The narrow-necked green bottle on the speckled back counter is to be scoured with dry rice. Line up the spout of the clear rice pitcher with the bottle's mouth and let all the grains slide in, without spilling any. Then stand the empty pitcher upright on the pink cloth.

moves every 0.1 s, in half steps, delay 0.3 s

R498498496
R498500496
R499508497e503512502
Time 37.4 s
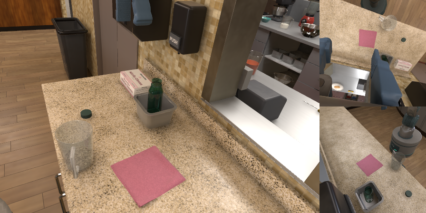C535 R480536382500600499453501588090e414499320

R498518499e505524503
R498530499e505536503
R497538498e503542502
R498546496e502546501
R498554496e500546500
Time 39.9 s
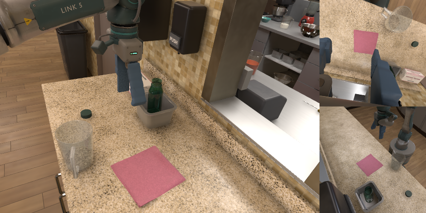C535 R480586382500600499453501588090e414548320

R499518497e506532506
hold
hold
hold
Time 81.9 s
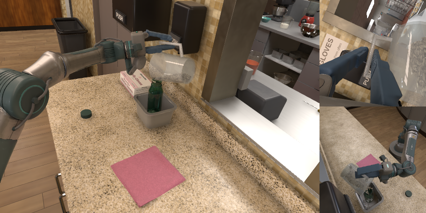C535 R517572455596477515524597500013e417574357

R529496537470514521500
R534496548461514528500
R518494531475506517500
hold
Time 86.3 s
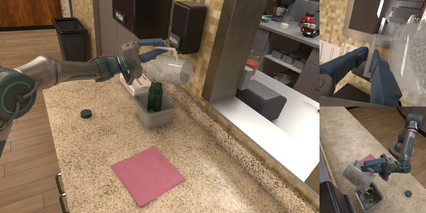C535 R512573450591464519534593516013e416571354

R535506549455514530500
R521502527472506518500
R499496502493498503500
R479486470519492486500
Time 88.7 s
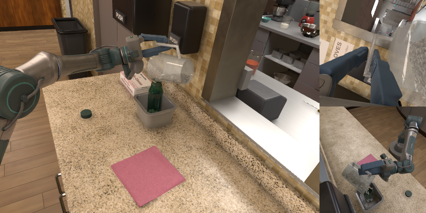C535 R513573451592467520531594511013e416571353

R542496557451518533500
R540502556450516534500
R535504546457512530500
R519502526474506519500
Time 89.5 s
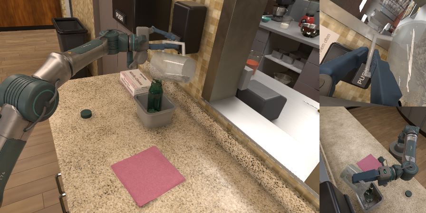C535 R523574464599499512504596474013e421584368

R455494436552482462500
R466498450543486470500
R484500476521494485500
R511494509491506506500
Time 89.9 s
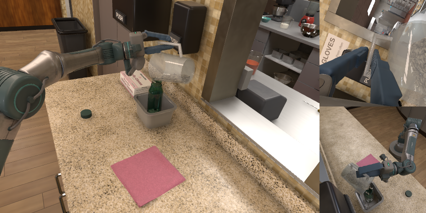C535 R515572454595475519525597501013e416572355

R533496542463516524500
R542496557452518534500
R542502557451516535500
R535504546457512530500
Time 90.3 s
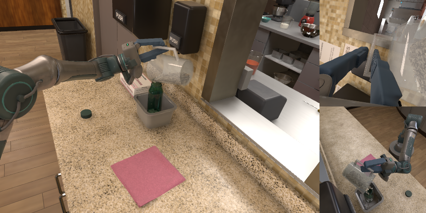C535 R514572452593469518530595508013e416573356

R520502525472506518500
R500498500494498501500
R479486470520492484500
R463480450536488473500
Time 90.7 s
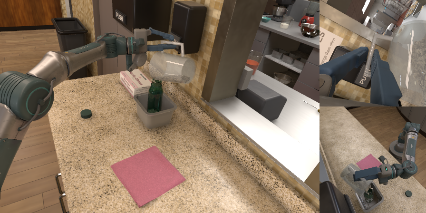C535 R522574463599498512505597475013e421585368

R458486440545484467500
R455496436552482462500
R467500451543486470500
R484498476521494485500
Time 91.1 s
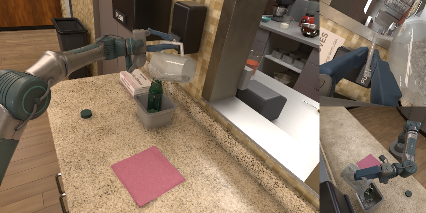C535 R517572457597483517519598491013e417574357

R512494510491506506500
R533494542465514525500
R530494545462514526500
R514494526
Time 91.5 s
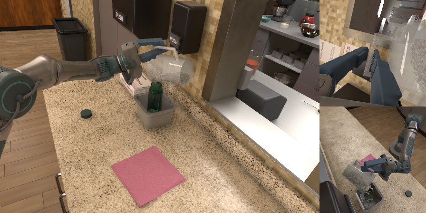C535 R512572450591464519534593515013e416572354

R502494504494500501500
hold
hold
hold
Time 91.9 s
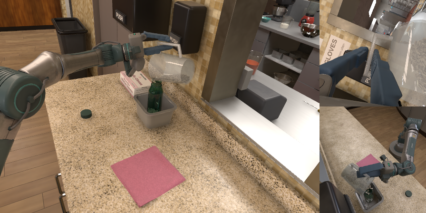C535 R517572457597480517521598494013e417575359

R499496497500500500500
hold
hold
hold
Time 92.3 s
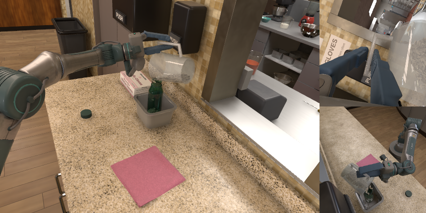C535 R517572457596480517521598494013e417575359

hold
hold
hold
hold
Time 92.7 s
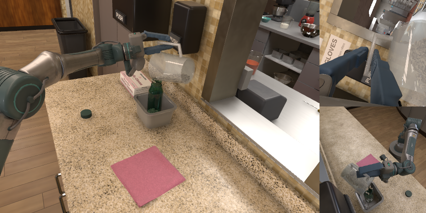C535 R517572457597480517521598494013e417575359

R518504521479504515500
R533510545458508528500
R527510543463504524500
R506504516
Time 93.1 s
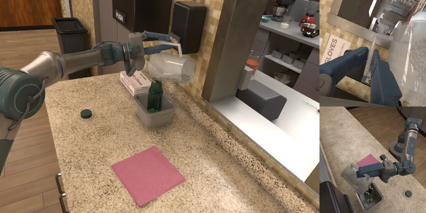C535 R517572457597481517520598493013e418577360

R483486478512494489500
R466478452532490475500
R456482439546484465500
R455492433552482462500
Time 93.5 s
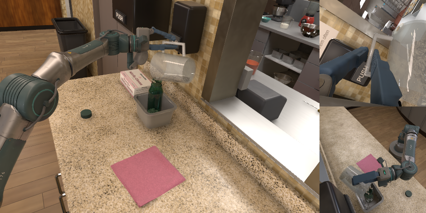C535 R522574464599498516507596475013e420581364

R462498445546484468500
R480498471526492481500
R505496503497502501500
R531494536470514521500
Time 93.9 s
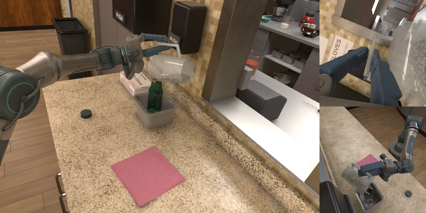C535 R513573453592468523530595508013e416571353

R541496555452518534500
R541502559449518536500
R537506550454514532500
R522504528471506520500
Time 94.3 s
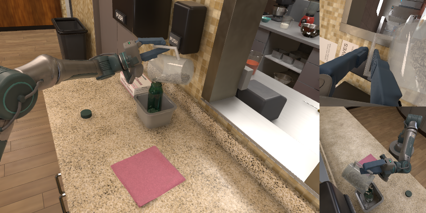C535 R516572455595475521526597501013e417574358

R502498504491500504500
R480486471517494485500
R465482451536488473500
R454486438548482466500
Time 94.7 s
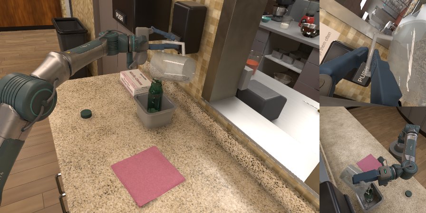C535 R522575465599499516505596474013e420583366

R455494433552480462500
R466498450543486470500
R484498476521494485500
R510494511492506505500
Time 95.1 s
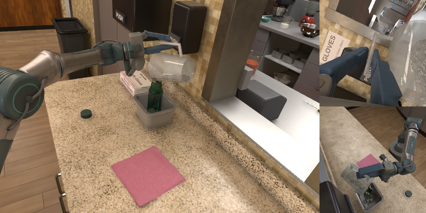C535 R514572455594475522526597500013e416571354

R533494542466514524500
R545498557451518535500
R543504558449518536500
R535506546455512530500
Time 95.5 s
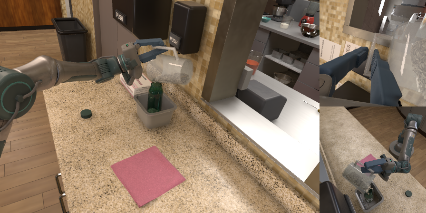C535 R513573453592468522531595508013e416573355

R517504525473506516500
R498494496497498501500
R475486468521492482500
R462480448539486472500
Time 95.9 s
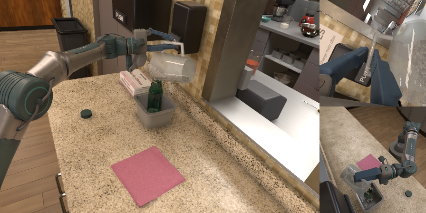C535 R522574464599498516506596474013e420583367

R455488436549484465500
R456494434552482462500
R470498455539486472500
R490496482
